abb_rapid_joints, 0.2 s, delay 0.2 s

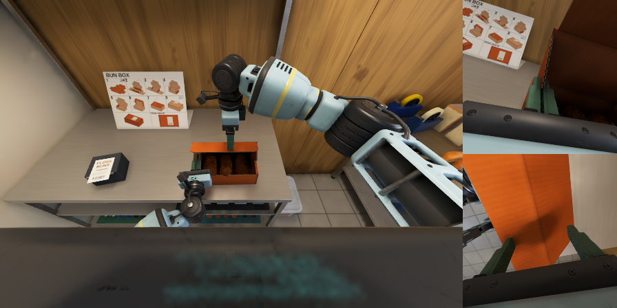R joints 93 7 -77 75 80 -100 -25, 495 3 1057, 0 0 -100, 100 1 0, 89. L joints 22 24 -54 106 -65 -61 90, 489 139 941, 100 9 2, 9 -99 5, 2. Torso joints 507. Base. Head 0 50. Camera 103 0 1428, 64 0 -77, 0 -100 0
T_ROB_R: MoveAbsJ [93.2,6.9,-76.8,74.9,79.8,-100.0,-24.5], vmax, fine, tool0;
T_ROB_R: g_MoveTo 89.4;
T_ROB_L: MoveAbsJ [22.4,24.2,-54.0,106.0,-65.4,-60.8,90.0], vmax, fine, tool0;
T_ROB_L: g_MoveTo 2.0;
Set_torso [507.5];
Set_base [0.0,0.0,0.0];
Set_head [-0.1,50.1];

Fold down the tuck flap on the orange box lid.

T_ROB_R: MoveAbsJ [90.0,7.9,-80.7,76.5,74.6,-93.6,-24.0], vmax, fine, tool0;
T_ROB_R: g_MoveTo 69.4;
T_ROB_L: MoveAbsJ [22.5,24.1,-53.7,106.5,-64.2,-61.0,88.8], vmax, fine, tool0;
T_ROB_L: g_MoveTo 0.2;
Set_head [0.1,50.0];
